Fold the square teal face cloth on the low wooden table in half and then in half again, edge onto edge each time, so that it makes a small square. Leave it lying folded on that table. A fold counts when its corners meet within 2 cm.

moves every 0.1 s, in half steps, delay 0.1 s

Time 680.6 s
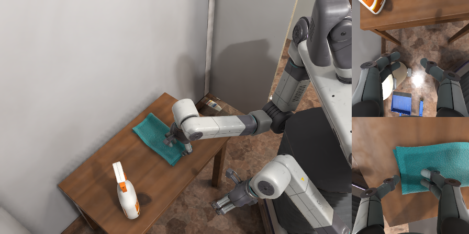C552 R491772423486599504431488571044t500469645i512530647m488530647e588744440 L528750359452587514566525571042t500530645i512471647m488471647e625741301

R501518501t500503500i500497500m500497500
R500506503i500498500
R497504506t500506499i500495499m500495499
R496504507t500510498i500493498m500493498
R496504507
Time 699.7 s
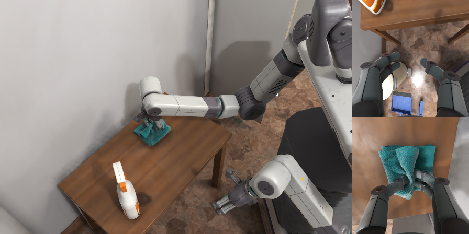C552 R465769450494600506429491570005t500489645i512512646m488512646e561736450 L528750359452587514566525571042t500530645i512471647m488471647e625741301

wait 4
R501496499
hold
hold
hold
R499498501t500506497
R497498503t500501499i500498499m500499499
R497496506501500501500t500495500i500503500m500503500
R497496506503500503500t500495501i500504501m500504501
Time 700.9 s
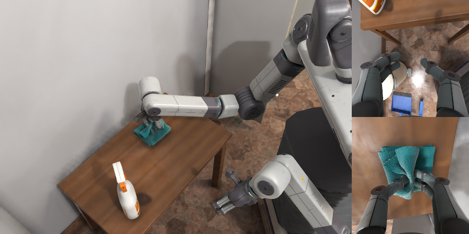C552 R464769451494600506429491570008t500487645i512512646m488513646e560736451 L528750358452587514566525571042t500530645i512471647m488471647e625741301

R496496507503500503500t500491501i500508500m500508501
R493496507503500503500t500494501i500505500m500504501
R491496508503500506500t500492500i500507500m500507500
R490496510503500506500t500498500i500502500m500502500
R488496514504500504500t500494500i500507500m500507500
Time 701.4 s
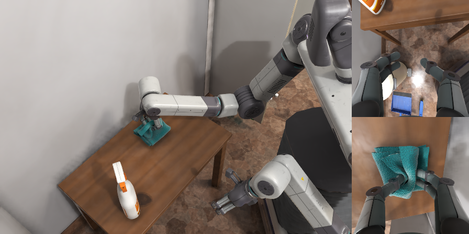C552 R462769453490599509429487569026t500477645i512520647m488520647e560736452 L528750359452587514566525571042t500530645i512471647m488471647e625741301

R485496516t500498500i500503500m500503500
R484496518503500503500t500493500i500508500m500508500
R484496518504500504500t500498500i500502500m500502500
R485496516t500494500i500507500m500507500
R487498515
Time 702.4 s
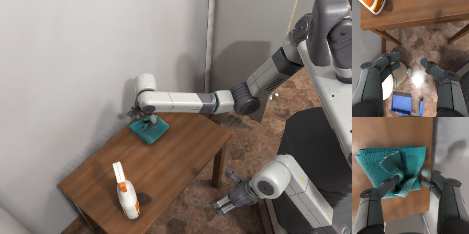C552 R457769458488599512430483569046t500468646i512531647m488531647e557734455 L528750359452587514566525571042t500530645i512471647m488471647e625741301

R488498511t500501500i500499500m500499500
R488498514501500501500
R490496512503500503500t500502500i500498500m500498500
R488496511503500503500t500504499i500497499m500497499
R488496511503500503500t500507498i500495499m500494499
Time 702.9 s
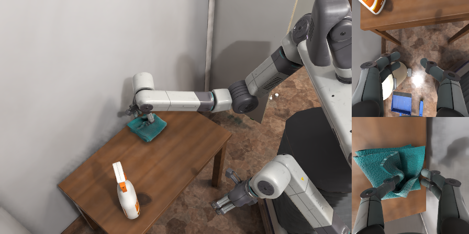C552 R453769462487598513430481569043t500469646i512530647m488529647e554732456 L528750359452587514566525571042t500530645i512471647m488471647e625741301

R491496508t500510498i500493499m500492499
R496496507i500494499
R498498504
Rt500502500i500497500
Rt500500501
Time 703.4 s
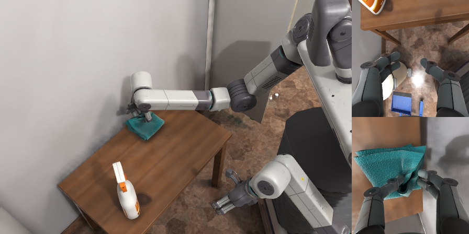C552 R452769463486598514430480569026t500479644i512523645m488522646e553732457 L528750359452587514566525571042t500530645i512471647m488471647e625741301

Rt500499501i500500501
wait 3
R500500500t500499500
R499504501501500501500t500498501m500501501
R499506501t500497501i500501501m500502501
R503504500503500503500t500495501i500503501m500504501
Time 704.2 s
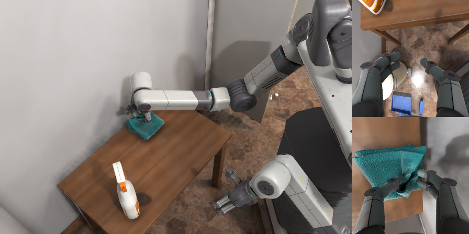C552 R451770463485598515430479568028t500477645i512523646m488522646e554732457 L528750359452587514566525571042t500530645i512471647m488471647e625741301

R506500497t500494500i500505500m500505500
R507498496t500496500i500502500m500503500
R506496495t500492500i500505500m500506500
R509496492t500494500i500502500m500502500
R513496488t500490500i500507500m500507500
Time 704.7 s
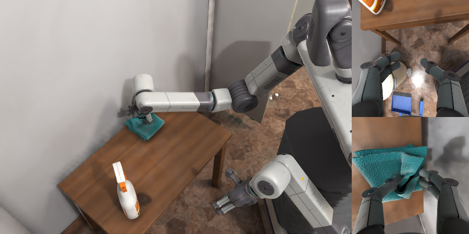C552 R452771462484598516430478568040t500471645i512527647m488528647e555733456 L528750359452587514566525571042t500530645i512471647m488471647e625741301

R516496488t500494500i500503500m500503500
R517496486499500499500t500489500i500508500m500507500
R516496485t500493501i500504500m500503500
R515496486497500500500t500489500i500507500m500507500
R513496488t500493500i500504500m500504500
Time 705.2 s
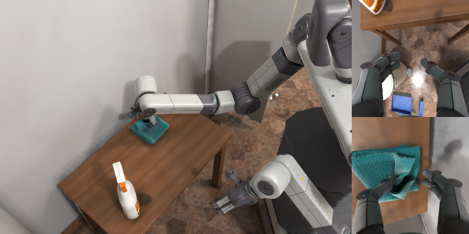C552 R456770459485598515430479568057t500460645i512535647m488534647e558735455 L528750359452587514566525571042t500530645i512471647m488471647e625741301

R512496492t500492500i500506500m500506500
R509496492t500494500
Rt500496500
R503498497t500498500m500502500
Rt500501500
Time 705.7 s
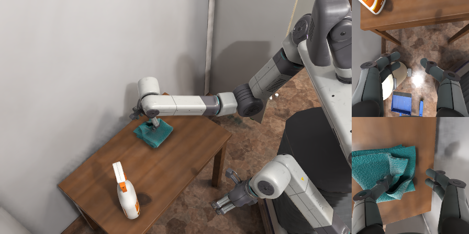C552 R458770457485598514430479569071t500453645i512541647m488540647e559735454 L528750359452587514566525571042t500530645i512471647m488471647e625741301

hold
Rt500502500
Rt500502500
R503498503497504497500t500504500i500499500m500499500
R506500503490514493500i500497500m500497500
R508504503483520491500t500502500i500498500m500498500
R513506502479524492500i500499500m500499500
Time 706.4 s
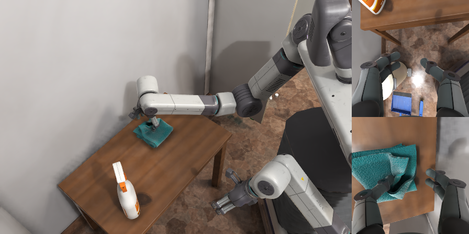C552 R459771457490599509435487575065t500457645i512539647m488539647e558734452 L528750358452587514566525571042t500530645i512471647m488471647e625741301

R513506502476522495500t500505500i500497500m500497500e496498496
R513504499477520496500t500502501i500498500m500498500
R513502499482516498500t500505501i500495500m500495500
R512500495489510500500t500505500i500495500m500495500
R510498493493504501500t500505500i500495500m500495500
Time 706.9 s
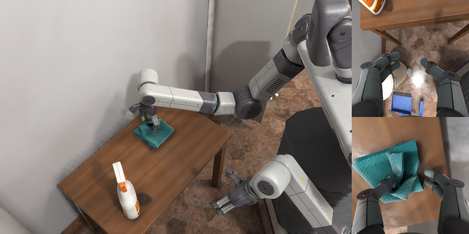C552 R462772457493600493448502585057t500462646i512536647m488536647e558735451 L528750359452587514566525571042t500530645i512471647m488471647e625741301

R509498492t500505500i500495500m500495500
R506496492t500505500i500495500m500495500
R507496490500498500500t500505500i500494500m500495500
R506496489501494501500t500505500i500494500m500495500
R506498489504490502500t500505500i500494500m500494500
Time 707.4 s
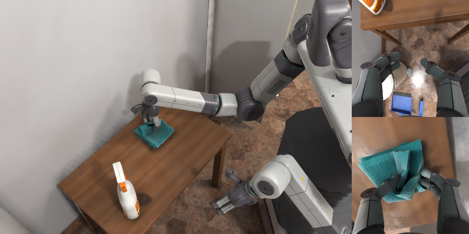C552 R464772454493599491447504585040t500471645i512528647m488529647e561736449 L528750359452587514566525571042t500530645i512471647m488471647e625741301

R506496489504486502500t500505500i500494500m500495500
R506496489506486500500t500505500i500495500m500495500
R506496489508486500500t500505500i500494500m500494500
R506496489508486500500t500504501m500494500
R507496490510486502500t500504501i500494500m500494500
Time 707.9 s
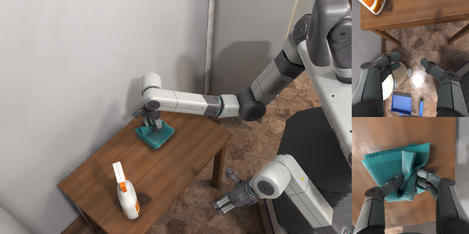C552 R465772451493600496437499578025t500479645i512520647m488521647e562736450 L528750359452587514566525571042t500530645i512471647m488471647e625741301

R507496490511486503500t500501500i500498499m500499499
R509496489511486503500t500504499i500495499m500496499
R509496489508488503500t500508497i500493498m500493498
R510496490507492504500t500509497i500492498m500492498
R510494493507498504500
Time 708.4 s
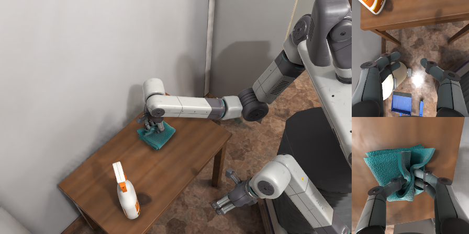C552 R467772449490599504429490570010t500487644i512513645m488514646e565738450 L528750358452587514566525571042t500530645i512471647m488471647e625741301

R507494493t500504499i500496499m500495499
R507496493t500503499i500497499
R507498496t500503499i500497499m500496499
Ri500497499
Rt500503499
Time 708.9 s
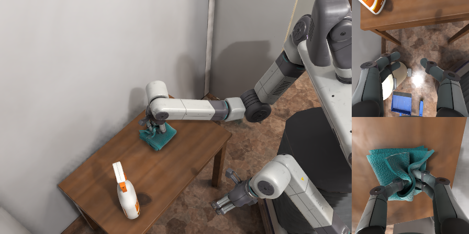C552 R468772447489599506429488570005t500489643i512510645m488512645e566739450 L528750358452587514566525571042t500530645i512471647m488471647e625741301

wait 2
R503488497
R506478495t500503499m500496499
R510470490501500501500
R516468488503500503500
R522468482503500503500t500504499i500497499
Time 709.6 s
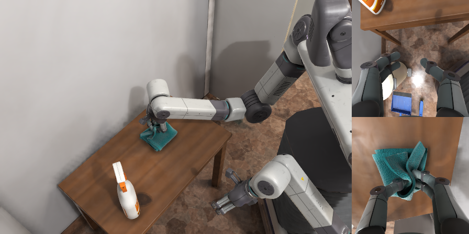C552 R470767446488599507429487570004t500489643i512510645m488511645e567739448 L528750358452587514566525571042t500530645i512471647m488471647e625741301

R528468477504500504500
R532472473
R535478473503500503500
R523484481m500496499
hold
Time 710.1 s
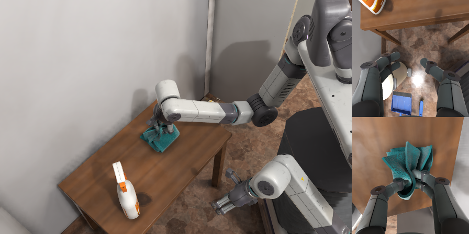C552 R477761440485598509430483569004t500490643i512510645m488511645e572741445 L528750358452587514566525571042t500530645i512471647m488471647e625741301

hold
Ri500496500
hold
Rt500504499i500496499
Rm500496499
Rt500505498i500496498
Rm500495498
hold
R499500501i500496499
R491508508499500499500
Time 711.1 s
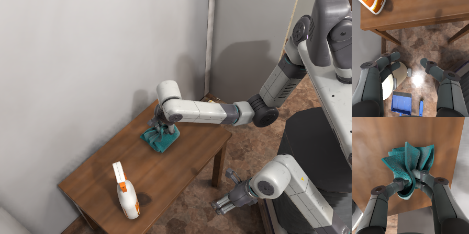C552 R477761439485599509430483569003t500490644i512509645m488511646e572741445 L528750358452587514566525571042t500530645i512471647m488471647e625741301

R484518515
R482524519497500497500
R485530516497500497500
R488530511
R493526507
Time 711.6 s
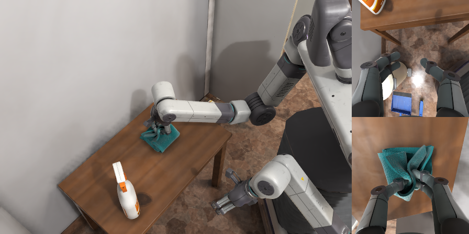C552 R473768443488599507430486570003t500490644i512509646m488510646e570740447 L528750358452587514566525571042t500530645i512471647m488471647e625741301

R497518506t500503499i500498499m500497499
R497510506503500503500t500497501i500503500m500502500
R498504504505500506500t500494502i500506501m500504501
R500500503507500507500t500493502i500507501m500505501
R500496503t500491501i500507501m500507501
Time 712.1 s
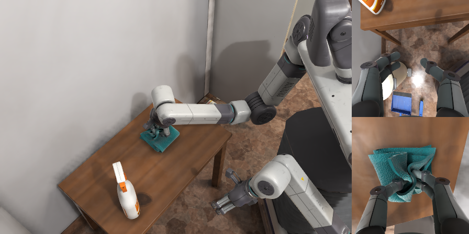C552 R471772444485598511430482569011t500486645i512513646m488514646e571741448 L528750358452587514566525571042t500530645i512471647m488471647e625741301

R497496503504500504500i500504500m500504500
R496496504503500506500t500490500i500506500m500506500
R496496504t500493500i500503500m500503500
R497494506501500501500t500490500i500506500m500506500
R497494506m500504500
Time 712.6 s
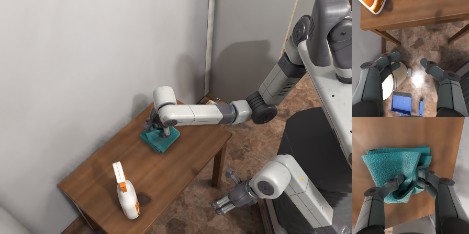C552 R470771445482598513431478569029t500475645i512520647m488520647e572741449 L528750358452587514566525571042t500530645i512471647m488471647e625741301

R498496504t500492500i500506500m500506500
R497496503i500504500m500504500
hold
R501498501i500499500m500498500
Rt500505499i500495499m500495499
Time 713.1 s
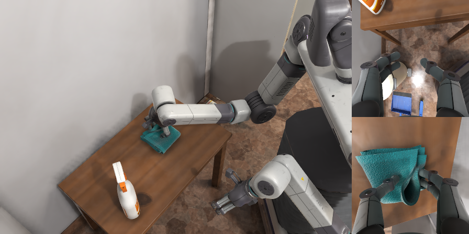C552 R470771446482597513431478568041t500468645i512526647m488526647e571741449 L528750358452587514566525571042t500530645i512471647m488471647e625741301

Rt500509499i500493499m500493499
Rt500510498i500493498m500493498
Rt500508499i500494499
Rt500504500m500496500
Ri500498500m500498500
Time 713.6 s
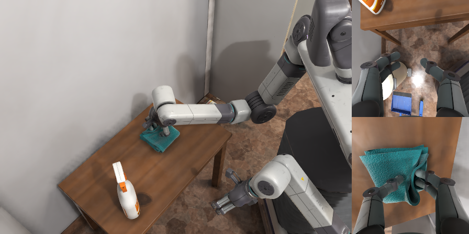C552 R470771446482597513431478568022t500478644i512517645m488517645e571741449 L528750358452587514566525571042t500530645i512471647m488471647e625741301

Rt500499501m500499501
Ri500500501
hold
R500498500497500497500t500499501i500502501m500502501
R500498500495500494500t500498501i500505501m500505501
R499498501495500494500t500494501i500510501m500510501
R497498503494500497500t500498500i500505500m500505500
R496498504494500497500t500492500i500508500m500508500
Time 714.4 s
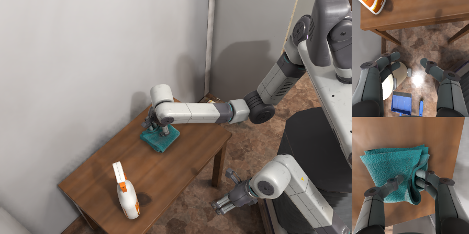C552 R469771446485598510430483569030t500475645i512523647m488523647e569740449 L528750358452587514566525571042t500530645i512471647m488471647e625741301

R496496507496500496500t500496501i500502500m500502500
R496496507t500490500i500508500m500507500e485494511
R497498506499500499500t500494500i500503500m500503500
R497498506499500499500t500489500i500508500m500508500
R496496504t500494500i500503500m500503500
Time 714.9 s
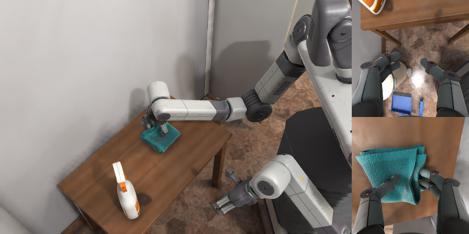C552 R468771448488599507430486570046t500467645i512530647m488529647e567739450 L528750359452587514566525571042t500530645i512471647m488471647e625741301

R494496505t500489500i500508500m500508500
R496496507t500494500i500504500m500504500
R497496506t500489500i500509500m500509500
R498496504503500503500t500494500i500504500m500505500
R497494503504500504500t500490499i500508500m500508500
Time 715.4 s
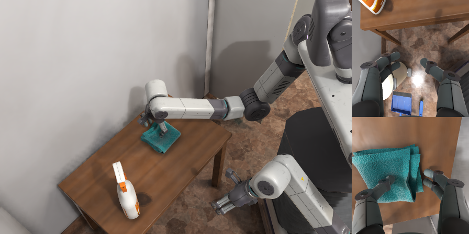C552 R467771449488599507429487570066t500455645i512538647m488538647e565738451 L528750359452587514566525571042t500530645i512471647m488471647e625741301

R497494503504500504500t500494499i500505500m500505500
R497494503504500504500t500491499i500508500m500508500
R498494504504500504500
Rt500495500
R500496503t500498501
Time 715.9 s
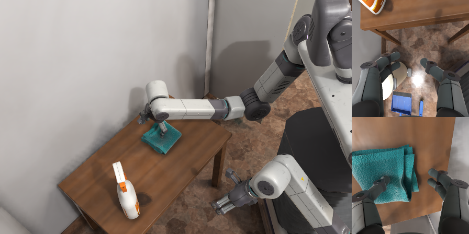C552 R466770450485598511430482569085t500445644i512547647m488547647e566739452 L528750358452587514566525571042t500530645i512471647m488471647e625741301

Rt500500501
Rt500502501
Rt500504501
Rt500504500i500501500
R503492497t500504500
R506484495t500504500i500498500m500498500
R507476496t500504500
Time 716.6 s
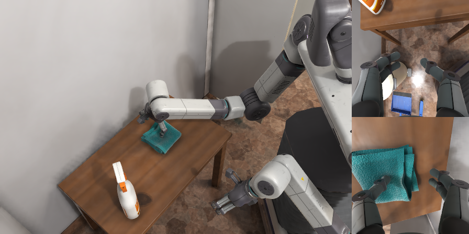C552 R466769450484598511430481569082t500449645i512548647m488548647e566739451 L528750359452587514566525571042t500530645i512471647m488471647e625741301

R507472499t500510500i500492500m500493500
R506472500499500499500t500504500i500496500m500496500
R506474500497500497500t500503500i500495500m500495500
R506480503t500501500i500497500m500496500
R506486503499500499500t500504500i500495500m500495500
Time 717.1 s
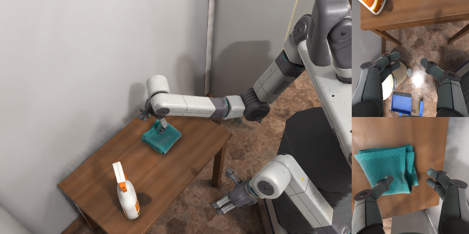C552 R467763450486598509430483569070t500455646i512542647m488542647e565738451 L528750359452587514566525571042t500530645i512471647m488471647e625741301

R507490502499500499500i500495500m500495500
R507492502t500505500i500495500m500495500
R507494502499500499500t500505500i500495500m500495500
R508496500497500497500t500505500i500495500m500495500
R507498499t500505500i500495500m500495500
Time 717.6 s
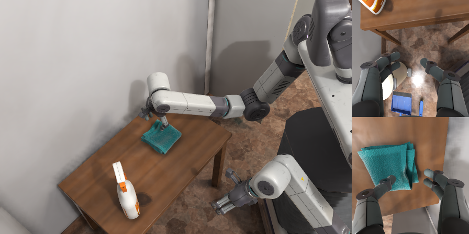C552 R469762450487599508430485570056t500462646i512535647m488535647e565738451 L528750359452587514566525571042t500530645i512471647m488471647e625741301

R508498500t500505500i500495500m500495500
R507500502499500499500t500505500i500495500m500495500
R506500500t500505500i500495500m500494500
R506502497497500497500t500505500i500495500m500494500
R506502497t500505500i500495500m500494500
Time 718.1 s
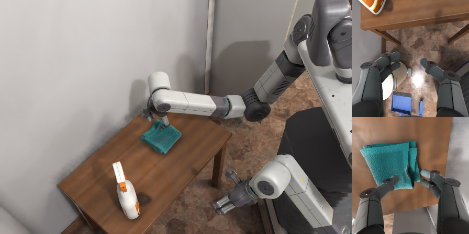C552 R470763450489599506429487570042t500469646i512528647m488528647e566738450 L528750359452587514566525571042t500530645i512471647m488471647e625741301

R506500500t500505500i500495500m500494500
R504500499t500505500i500495500
Rt500505500
Rt500506499i500495499m500495499
Rt500502500i500499500m500500499
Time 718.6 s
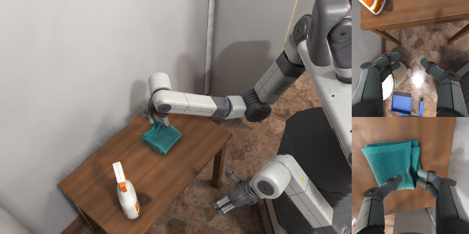C552 R471763449489599506429488570028t500476645i512522647m488521647e566739450 L528750358452587514566525571042t500530645i512471647m488471647e625741301

Rm500501500
R503498500m500502500
R503508500497498500500
R504520499496498498500
R506528497496500496500
R504528496496500496500
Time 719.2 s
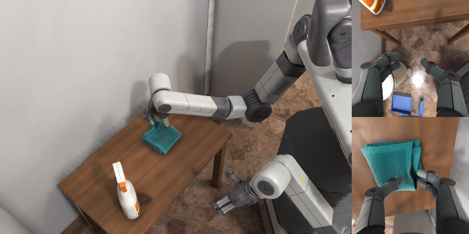C552 R471767449490599504429490569028t500477645i512521647m488522646e567739450 L528750359452587514566525571042t500530645i512471647m488471647e625741301

R503522497497500497500t500501500
R501514499497500497500t500503500i500497500m500498500
R504506499t500503499i500498499
R506500497501500501500t500506498i500495499m500496499
R507498496t500509497i500493498m500493498
